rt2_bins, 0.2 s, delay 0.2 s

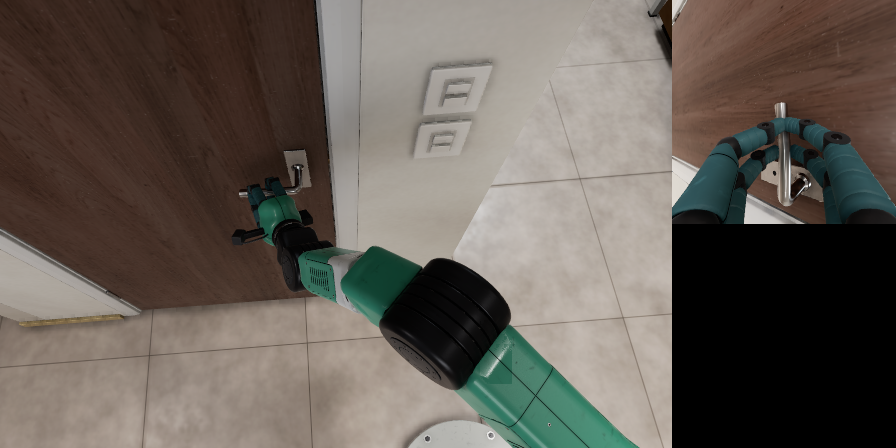R 659 494 1028, 78 38 -50, 55 0 84, 0, tips 18 -4 144, 18 5 145, -18 12 147, -18 -11 146. Camera 222 354 1866, 40 0 -92, -7 -100 -3

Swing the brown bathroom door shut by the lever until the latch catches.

0 128 128 128 128 128 128 214 128 107 135 128 155 139 128 155 140 128 101 139
